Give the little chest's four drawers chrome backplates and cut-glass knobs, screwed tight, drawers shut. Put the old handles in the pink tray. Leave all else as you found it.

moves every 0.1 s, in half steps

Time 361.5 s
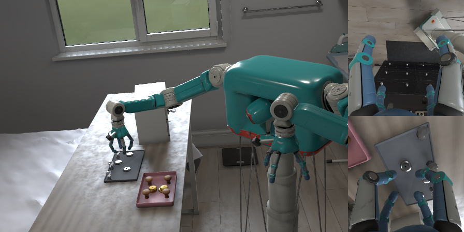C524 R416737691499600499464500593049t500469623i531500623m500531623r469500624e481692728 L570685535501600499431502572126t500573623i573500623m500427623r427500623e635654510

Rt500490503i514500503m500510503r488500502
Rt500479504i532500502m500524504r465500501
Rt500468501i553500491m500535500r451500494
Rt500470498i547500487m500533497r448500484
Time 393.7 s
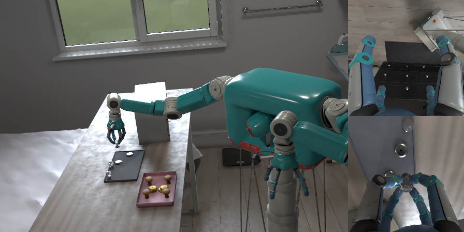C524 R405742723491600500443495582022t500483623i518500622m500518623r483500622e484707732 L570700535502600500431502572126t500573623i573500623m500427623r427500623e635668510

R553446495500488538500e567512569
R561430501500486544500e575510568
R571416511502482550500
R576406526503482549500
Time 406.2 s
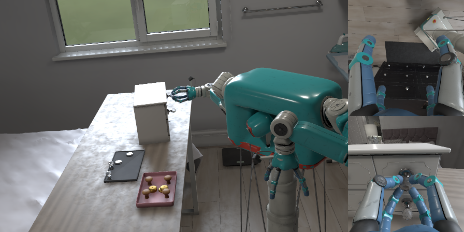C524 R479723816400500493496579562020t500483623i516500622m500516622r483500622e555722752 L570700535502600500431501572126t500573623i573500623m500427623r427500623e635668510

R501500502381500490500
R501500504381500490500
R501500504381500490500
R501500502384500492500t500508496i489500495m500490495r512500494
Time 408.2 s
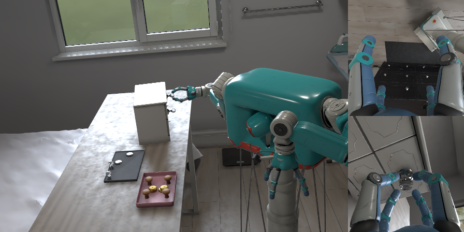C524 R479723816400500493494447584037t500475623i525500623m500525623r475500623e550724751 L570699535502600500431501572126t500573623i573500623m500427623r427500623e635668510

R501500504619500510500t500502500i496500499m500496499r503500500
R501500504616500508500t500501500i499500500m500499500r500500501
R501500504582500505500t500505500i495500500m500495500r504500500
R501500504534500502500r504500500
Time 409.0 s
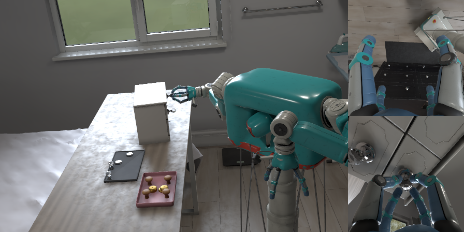C524 R479723816400500493498402519023t500482623i518500623m500518623r481500623e549725751 L570700535502600500431501572126t500573623i573500623m500427623r427500623e635668510

Rt500508496i488500494m500488494r511500494
Ri487500494m500487494r512500495
R501500504477500499500r511500495
R501500504431500495500
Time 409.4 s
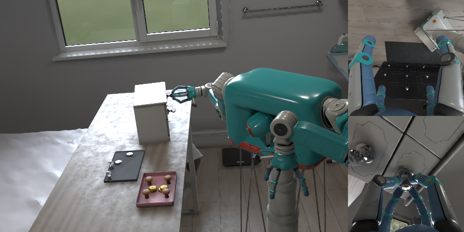C524 R479723816400500493498403526020t500483622i517500623m500517622r483500622e549725751 L570700535502600500431501572126t500573623i573500623m500427623r427500623e635668510

R501500504396500492500t500506498i490500496m500491496r508500497
R501500504384500492500t500505497i491500496m500492496r507500497
R501500504381500490500m500491496r508500497
R499500504381500490500t500507496i489500494m500489495r510500495
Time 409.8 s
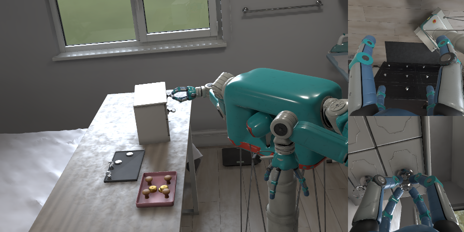C524 R479723816400500493494453588020t500483622i517500623m500517622r483500622e551724751 L570700535502600500431501572126t500573623i573500623m500427623r427500623e635668510

R499500504381500490500i487500494m500488495r511500495
R501500504381500490500t500508496i487500493m500487494r512500494
R501500504381500490500i487500494
R501500504382500492500m500488494
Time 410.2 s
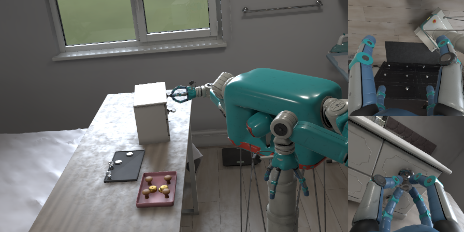C524 R479723816400500493494528596020t500483622i516500622m500516622r483500622e553723752 L570699535502600500431501572126t500573623i573500623m500427623r427500623e635668510

R501500504382500492500
R501500504381500490500
R499500503381498490500
R499500503381500490500
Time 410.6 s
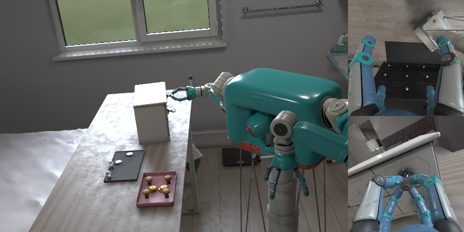C524 R479723816400500493498596528020t500483622i516500622m500516622r483500622e556722753 L570699535502600500431501572126t500573623i573500623m500427623r427500623e635668510

R499500504381500490500
R499500503381500490500
R499500503403500494500t500504498i493500497m500493497r507500497
R499500504451500497500t500501500i499500500m500499500r501500500
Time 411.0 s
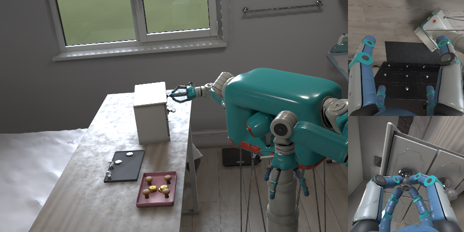C524 R479723816400500493503586449020t500483622i516500622m500517622r483500622e559720754 L570699535502600500431501572126t500573623i573500623m500427623r427500623e635668510

R501500504511500501500t500499500i501500500m500501500r499500500
R503500503569500505500t500497500i503500500m500502500r497500500
R506500504606500508500t500496500i504500500m500503500r496500500
R504500505616500508500t500495500i506500500m500506500r495500500
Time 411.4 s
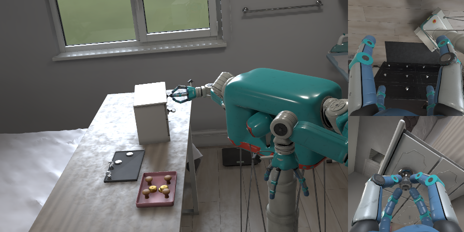C524 R479723816400500493501599485025t500480622i519500622m500519623r480500622e558721753 L570699535502600499431501572126t500573623i573500623m500427623r427500623e635668510

R503498503619500510500t500495500i506500500m500506500r495500500
R503500503619500510500t500496500
R501500504619500510500t500498501r497500501
R501500504619500510500i501500501
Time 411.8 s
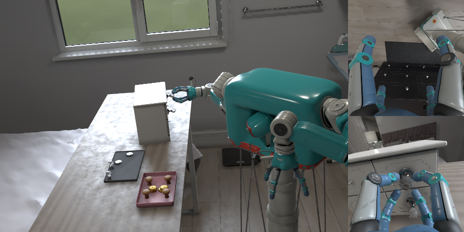C524 R479723816400500493495574567036t500475622i524500623m500524623r476500622e555723752 L570699535502600500431501572126t500573623i573500623m500427623r427500623e635668510

R501500504619500510500
R504500505618500508500
R503500503618500508500
R501498504619500510500
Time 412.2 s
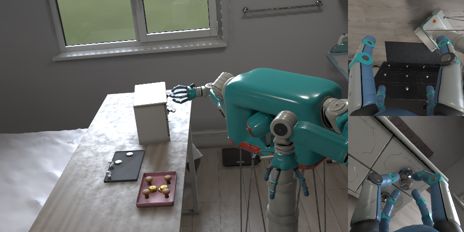C524 R479723816400500493493495600036t500475623i525500623m500525623r475500623e552724751 L570699535502600500431501572126t500573623i573500623m500427623r427500623e635668510

R501498504619500510500
R501500504619500510500
R501500504619500510500t500501499i498500499r502500499
R501500504619500510500t500505498i492500497m500494498r508500497
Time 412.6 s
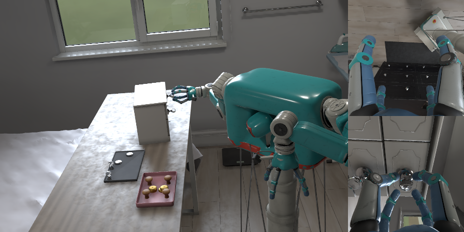C524 R479723816400500493496419559036t500475623i525500623m500525623r475500623e550725751 L570699535502600500431501572126t500573623i573500623m500427623r427500623e635668510

R503498503595500507500t500505500i494500500m500496501r505500500
R501500504547500504500t500503501m500497501
Rt500502501i498500501m500498501r502500501
Rt500504500i497500500m500495500r504500500
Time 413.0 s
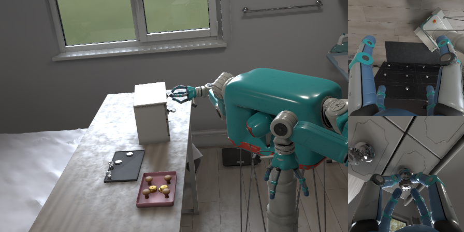C524 R479723816400500493499402519028t500480623i519500623m500521623r479500623e549725751 L570700535502600500431501572126t500573623i573500623m500427623r427500623e635668510

Rt500502499i497500499m500497499r503500499
Rt500505498i492500497m500492497r507500497
Rt500506497i489500495m500491496r509500496
hold
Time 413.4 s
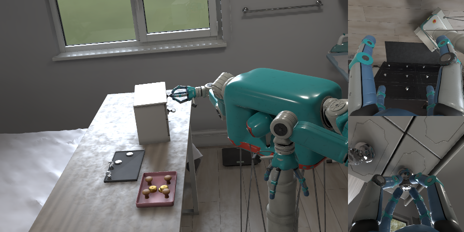C524 R479723816400500493499402519021t500482622i517500623m500517622r483500622e549725751 L570700535502600500431501572126t500573623i573500623m500427623r427500623e635668510

R503500503491500499500
R501500504450500495500r508500496
R501500504407500492500m500492496r509500496
R501500504387500490500t500506497i490500495
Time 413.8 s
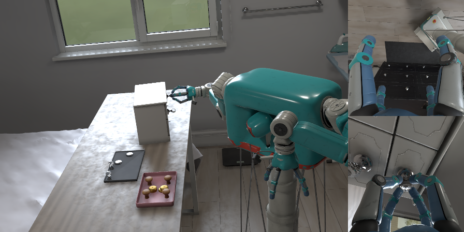C524 R479723816400500493496415553021t500483622i517500622m500517622r483500622e550725751 L570700535502600500431501572126t500573623i573500623m500427623r427500623e635668510

R501500504384500492500i489500495m500491496
R501500504381500490500t500507497i487500494m500490495r511500495
R501500504381500490500t500508497m500489495
R501500504379500491500
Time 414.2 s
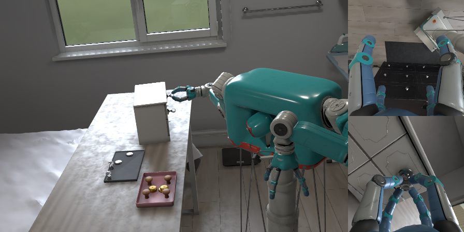C524 R479723816400500493493486599020t500483622i517500622m500516622r483500622e552724751 L570699535502600500431501572126t500573623i573500623m500427623r427500623e635668510

R501500504379500491500e502508493
R501500504381500490500t500508496r512500494
R499500503382500492500
R501500502382500492500
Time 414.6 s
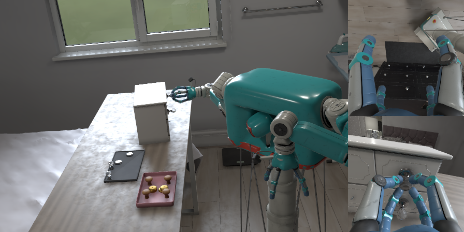C524 R479723816400500493495568573020t500483622i516500622m500517622r483500622e553723752 L570700535502600500431501572126t500573623i573500623m500427623r427500623e635668510

R501500504381498490500
R499500504381498490500
R499500503381500490500
R499500503381500490500
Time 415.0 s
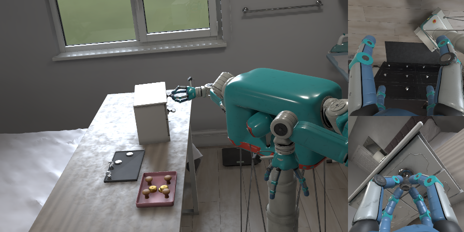C524 R479723816400500493500600493020t500483622i516500622m500517622r483500622e556721753 L570699535502600500431501572126t500573623i573500623m500427623r427500623e635668510

R499500504390500492500t500506497i490500495m500492496r509500496
R499500504431500495500t500502499i497500499m500497499r503500499
R501500504485500499500t500499500i501500500m500501500r499500500
R503500503547500502500t500498500i502500500m500502500r498500500
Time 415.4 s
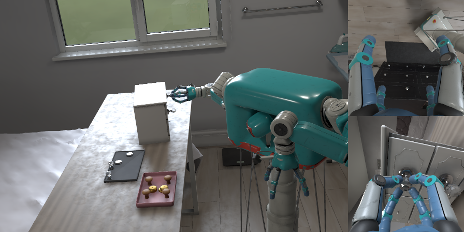C524 R479723816400500493503584446022t500482622i517500622m500517622r482500622e558720753 L570700535502600500431501572126t500573623i573500623m500427623r427500623e635668510

R506500504595500507500t500497500i503500500m500503500r497500500
R506500504614498509500t500496500i504500500m500504500r496500500
R503500503617500510500t500495500i506500500m500505500r495500500
R501500504619500510500t500496501i505500501m500505501r496500501
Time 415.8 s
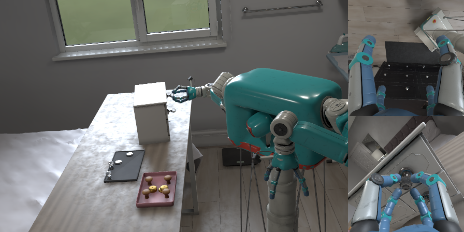C524 R479723816400500493498598520030t500478622i521500622m500521622r479500622e555722752 L570699535502600500431501572126t500573623i573500623m500427623r427500623e635668510

R501500504619500510500t500497501r497500501
R501498504619500510500r498500501
R504500505619500510500i501500500
R503500503619500510500i501500500m500501500r499500500
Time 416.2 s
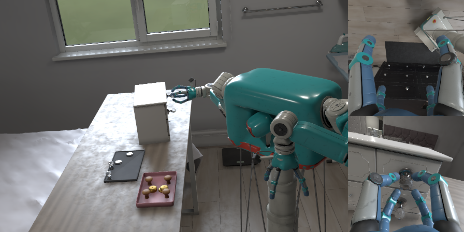C524 R479723816400500493493546589036t500475623i524500623m500524623r476500623e553723752 L570700535502600500431501572126t500573623i573500623m500427623r427500623e635668510

R501500504619500510500
R501500504616500508500
R501498504617500510500
R501498504619500510500
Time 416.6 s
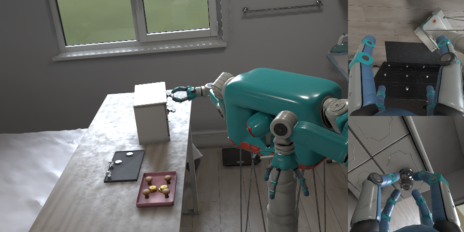C524 R479723816400500493493460592036t500475623i525500623m500525623r475500623e550724751 L570699535502600500431501572126t500573623i573500623m500427623r427500623e635668510

R501500504619500510500t500502500i497500500m500497500r503500500
R503500503619500510500t500504498i495500498m500495498r505500498
R503500503610500508500t500504500i497500500m500497500r503500500
R501500504569500505500t500505500i495500500m500496500r505500500
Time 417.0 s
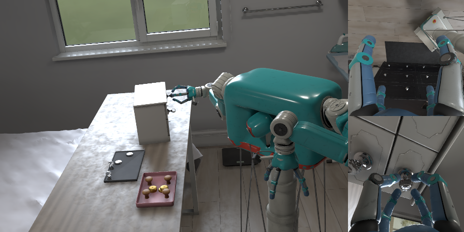C524 R479723816400500493498404529030t500478622i522500622m500522622r479500622e549725751 L570699535502600500431501572126t500573623i573500623m500427623r427500623e635668510

Rt500503501i497500501r503500501
R501500504t500504500i496500500m500496500r504500500
Rt500501500i498500500m500498500r502500500
R501500504t500504498i495500498m500495498r506500498
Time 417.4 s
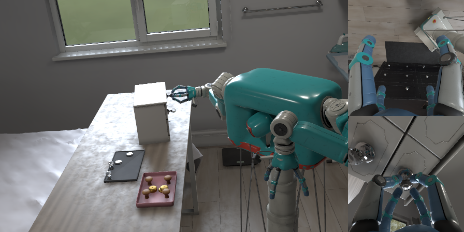C524 R479723816400500493498402519024t500482623i518500623m500519623r481500623e548725751 L570699535502600500431501572126t500573623i573500623m500427623r427500623e635668510

Rt500507497i490500496m500491496r510500496
Rt500509496i488500494m500488495r512500494
hold
Rr511500494
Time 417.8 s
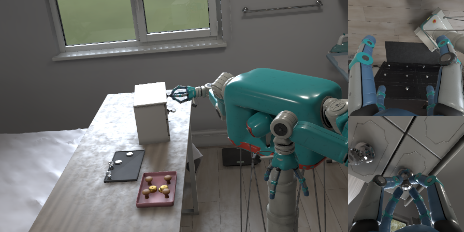C524 R479723816400500493498402519020t500483622i517500622m500517622r483500622e548725751 L570699535502600500431501572126t500573623i573500623m500427623r427500623e635668510

R501500504474500498500
R501500504427500494500
R501500504392500491500r511500495
R499500504383500490500t500505498i492500497m500493497r508500497
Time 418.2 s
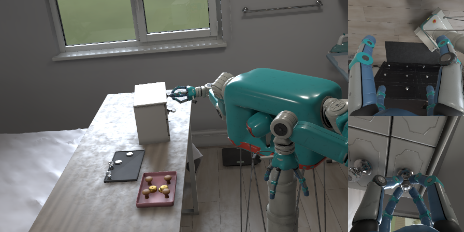C524 R479723816400500493495421561020t500483622i517500622m500517622r483500622e549724751 L570700535502600500431501572126t500573623i573500623m500427623r427500623e635668510

R499500504381500490500t500506497i491500496m500492496r510500496
R499500504381500490500t500508497i489500495m500490496r511500495
R499500504381500490500t500509496i487500494m500489495r513500494
R499500504381500490500
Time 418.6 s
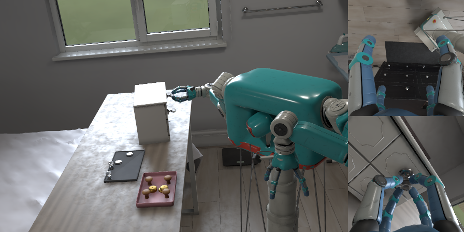C524 R479723816400500493493498600020t500483623i517500622m500516622r483500622e552724752 L570700535502600500431501572126t500573623i573500623m500427623r427500623e635668510

R499500504381500490500
R499500504381500490500i488500494
R499500504381500490500
R499500503381500490500
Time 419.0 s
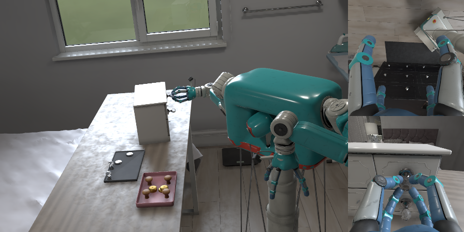C524 R479723816400500493495576565020t500483623i516500622m500516622r483500623e554722752 L570700535502600500431501572126t500573623i573500623m500427623r427500623e635668510

R499500503381500490500
R499500503381500490500
R499500503381500490500
R499500503381500490500
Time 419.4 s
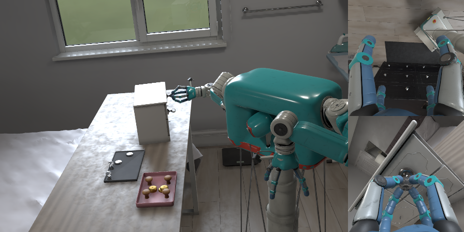C524 R479723816400500493501598482020t500484623i516500622m500517622r483500623e557721753 L570699535502600500431501572126t500573623i573500623m500427623r427500623e635668510

R499500503407500492500t500504498i494500498m500494498r507500497
R499500503457500497500t500500501i499500500m500499500r500500501
R501500504517500501500t500498500i501500500m500501500r498500500
R503500503573498506500t500497500i503500500m500503500r497500500
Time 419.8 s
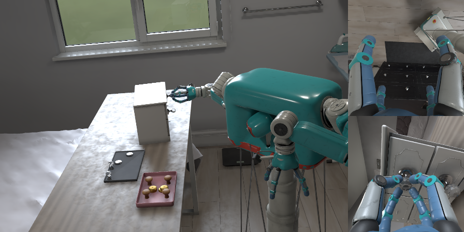C524 R479723816400500493503587450022t500482623i517500623m500518623r482500624e559720753 L570699535502600500431501572126t500573623i573500623m500427623r427500623e635668510

R503500503608498509500t500496499i504500499m500504499r496500499
R504500505619500510500t500494500i506500500m500506500r494500500
R504500505619500510500t500495500i506500500
R501500504619500510500i504500501m500504501
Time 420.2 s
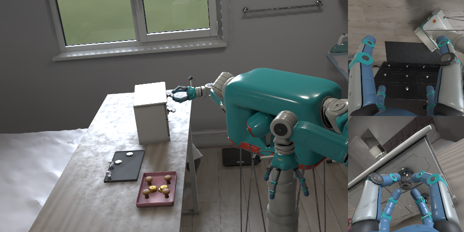C524 R479723816400500493499598520031t500477623i522500622m500522622r478500623e555722753 L570699535502600500431501572126t500573623i573500623m500427623r427500623e635668510

R501500504619500510500r498500500
R501500504617500510500m500502501
R503498503617500510500i501500500
R503500503619500510500
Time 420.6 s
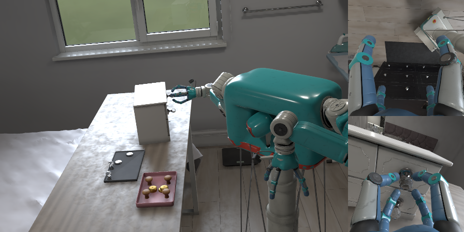C524 R479723816400500493493536593036t500475623i525500623m500525623r475500623e553723752 L570699535502600500431501572126t500573623i573500623m500427623r427500623e635668510

R501500504619500510500
R502500506619500510500
R502498506619500510500
R501500504619500510500
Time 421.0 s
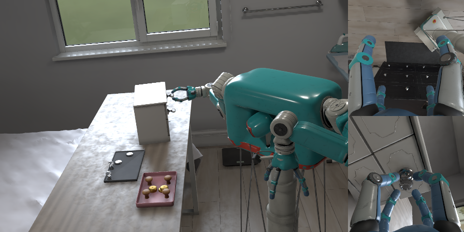C524 R479723816400500493494450587036t500475623i525500623m500525623r475500623e550724751 L570699535502600500431501572126t500573623i573500623m500427623r427500623e635668510

R501500504619502510500t500501500i499500500m500497499r502500500
R503500503619502510500t500504499i493500498m500492498r507500498
R503498503590500506500t500504500i496500500m500495500r505500500
R501500504543500503500t500504500i496500500m500496500r504500500
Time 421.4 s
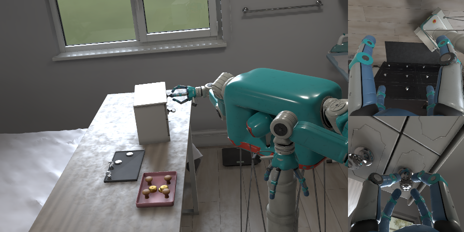C524 R479723816400500493498403524029t500478622i522500622m500520622r479500622e549725751 L570700535502600500431501572126t500573623i573500623m500427623r427500623e635668510

Rt500503501i498500501m500497501r503500501
R501500504t500504501i497500501m500496501r504500501
Rt500504500i496500500m500497500
Rt500502499i497500499m500497499r503500499
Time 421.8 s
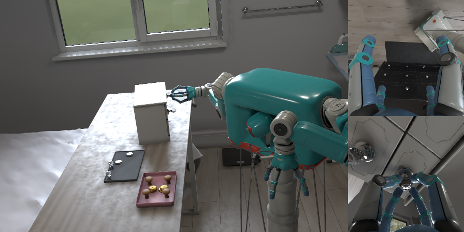C524 R479723816400500493499402519023t500482624i519500623m500518624r482500624e548725751 L570699535502600500431501572126t500573623i573500623m500427623r427500623e635668510

Rt500505497i493500497m500492496r508500496
Rt500509495i488500494m500487493r513500493
Ri487500494m500486493r513500493
R501500502t500509496m500486493
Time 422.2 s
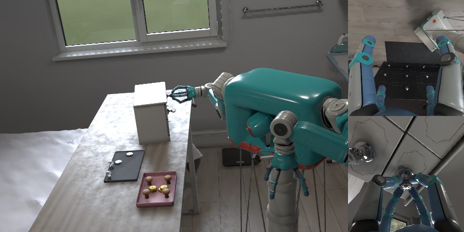C524 R479723816400500493499402519020t500483622i518500622m500516622r484500622e548725751 L570699535502600500431501572126t500573623i573500623m500427623r427500623e635668510

hold
hold
hold
R499498503450498495500
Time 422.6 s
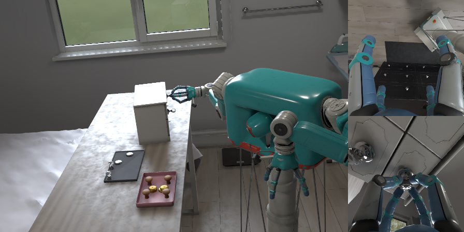C524 R479723816400500493499402519020t500483622i517500622m500516622r484500622e548725751 L570699535502600499431501572126t500573623i573500623m500427623r427500623e635668510

R499498503401498492500
R498500501384500492500
R496498501381500490500
R496498501379500491500e499508492
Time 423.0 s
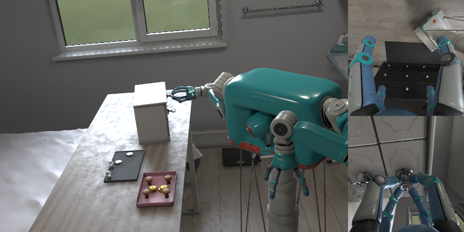C524 R479723816400500493494445583020t500483622i517500622m500516622r484500622e550724751 L570699535502600499431501572126t500573623i573500623m500427623r427500623e635668510

R496498501379498491500
R496498501379498491500
R496498501381500490500
R496498501381500490500
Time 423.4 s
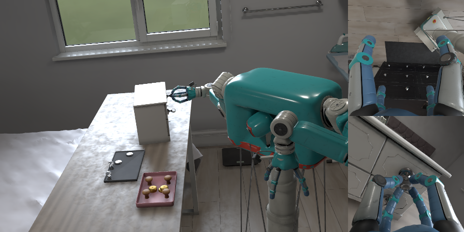C524 R479723816400500493494530595020t500483622i517500622m500516622r484500622e552724751 L570699535502600499431501572126t500573623i573500623m500427623r427500623e635668510

R496498501379500491500
R497498503379498491500
R497498503379498491500
R497498503381500490500
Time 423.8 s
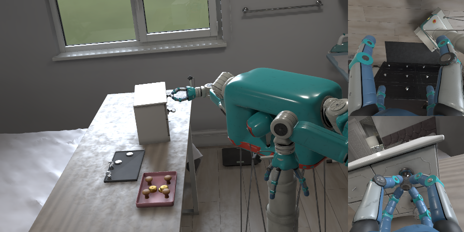C524 R478723816400500493497593537020t500483622i517500622m500516622r484500622e554722752 L570699535502600500431501572126t500573623i573500623m500427623r427500623e635668510

R497498503381500490500
R497498503379500491500
R497498503387500490500t500507497i491500496m500490495r509500496
R495498504431500495500t500502499i497500499m500497499r503500499
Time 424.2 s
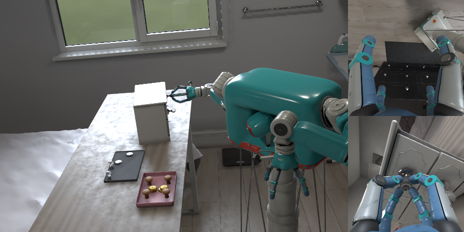C524 R478723815400500493503588453020t500483622i517500622m500516622r484500622e558720753 L570699535502600500431501572126t500573623i573500623m500427623r427500623e635668510

R497500503483500499500t500499500i501500500m500501500r499500500
R499500504546500504500t500498500i502500500m500502500r498500500
R501498504593500508500t500497500i503500500m500503500r497500500
R501498504614500509500t500496500i504500500m500504500r496500500
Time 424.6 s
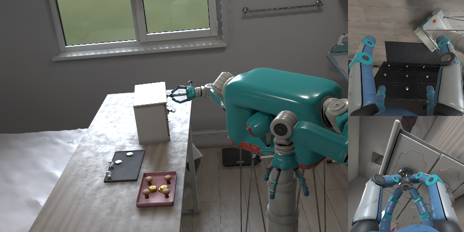C524 R478723815400500493501597476025t500481623i519500622m500518623r482500623e557721753 L570699535502600500431501572126t500573623i573500623m500427623r427500623e635668510

R502498506618500508500t500495500i506500500m500506500r494500500
R504500505619500510500
R503500503619500510500i503500501
R501500504619500510500m500502501r498500501
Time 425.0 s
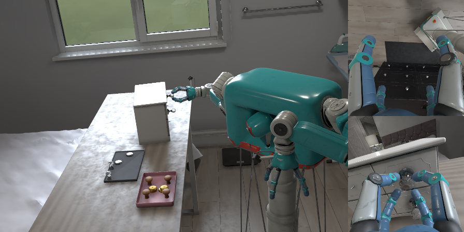C524 R478723816400500493496580560034t500476623i525500622m500524623r476500623e554723752 L570699535502600499431501572126t500573623i573500623m500427623r427500623e635668510

R501498504619500510500t500499501
R501500504619500510500
R501500504619500510500m500501500
R502500506618500508500
